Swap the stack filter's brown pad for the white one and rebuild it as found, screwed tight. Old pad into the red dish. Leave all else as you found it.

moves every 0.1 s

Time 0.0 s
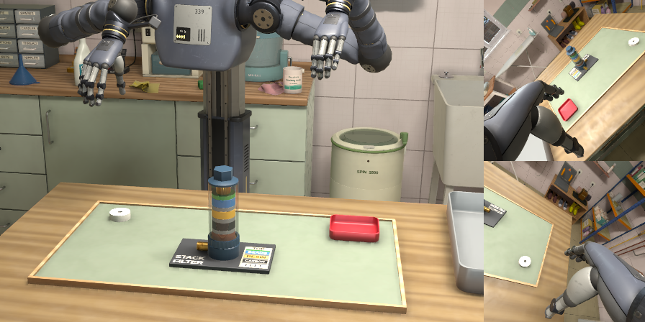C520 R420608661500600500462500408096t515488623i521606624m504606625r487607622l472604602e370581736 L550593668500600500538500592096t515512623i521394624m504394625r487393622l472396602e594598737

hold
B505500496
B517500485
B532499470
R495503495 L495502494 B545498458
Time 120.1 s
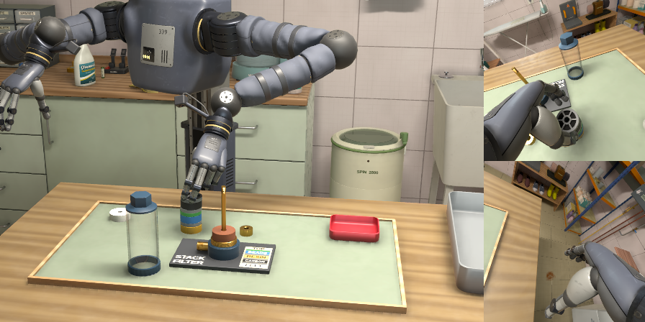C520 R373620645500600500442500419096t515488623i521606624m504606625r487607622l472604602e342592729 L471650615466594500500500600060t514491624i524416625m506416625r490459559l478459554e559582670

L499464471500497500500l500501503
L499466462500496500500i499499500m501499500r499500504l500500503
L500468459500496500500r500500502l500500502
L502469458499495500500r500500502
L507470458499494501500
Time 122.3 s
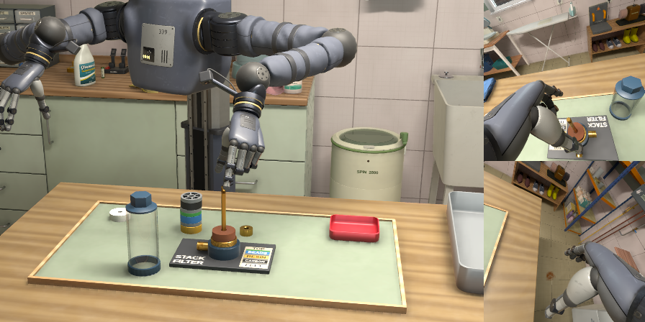C520 R373620645500600500442500419096t515488623i521606624m504606625r487607622l472604602e342592729 L491631581466594491481502598070t515510624i516396624m506455584r490460566l479460559e558580669

Lm500502493
Lm500500495
L500501501t500496501i499504501
L500505501t500489501i500512501m500500498
L500509500t500488501i500512501
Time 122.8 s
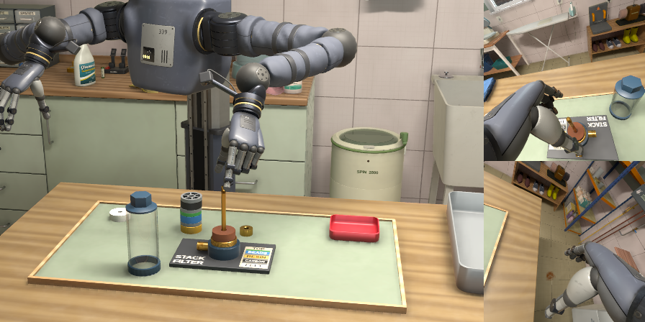C520 R373620645500600500442500419096t515488623i521606624m504606625r487607622l472604602e342592729 L491632581466593491481502598064t515507624i515402626m506456574r490460566l479460559e558580669

L500512500t500487500i500509499
L500515500t500494500i500501499
L500516500t500494500i500504500m500500499r500500499
L500515500t500496500i500504500m499500500r500501500
L500515500t500495500i500505500m500500499r499500500
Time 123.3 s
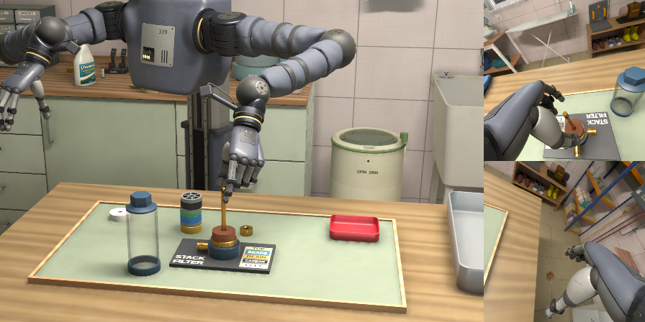C520 R373620645500600500442500419096t515488623i521606624m504606625r487607622l472604602e342592729 L491639581466593491481502598045t515494624i515413625m506456574r490460566l479460559e558581668

L500516501t500490500i500510500m500500498r500500498l500500498
L500515500t500497500i500503500m501500500r500499500l500501500
L500515500t500502500i500498500m500500501r500500501
L500515500t500504500
L500515501l500500501
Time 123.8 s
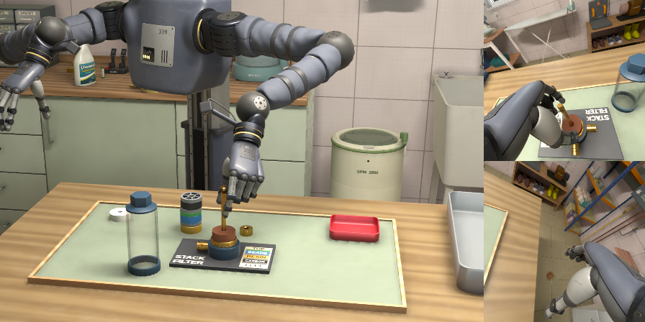C520 R373620645500600500442500419096t515488623i521606624m504606625r487607622l472604602e342592729 L491648581466593491481502598040t515491624i515415625m506456574r490460566l479461559e556582667

L500515501
L500515500
L500516500
L500516500
L500515500
